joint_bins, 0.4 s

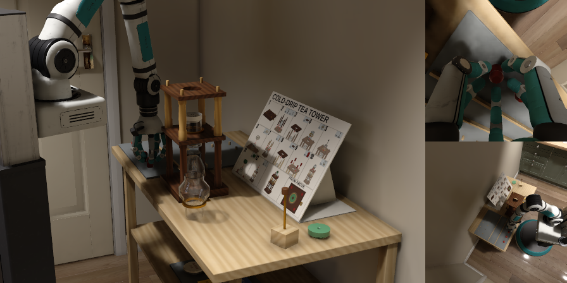R joints -13 38 131 0 11 -53, 413 80 43, 0 0 -100, 42 91 0, 36, tips 0 -25 147, 26 -8 147, 15 21 147, -15 21 147, -25 -8 147. Torso joints 682. Base. Camera -581 -1522 715, 59 75 -31, 79 -62 0

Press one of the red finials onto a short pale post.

128 134 126 128 124 128 6 128 133 127 122 130 128 125 123 128 131 123 128 133 129 128 128 128 128 128
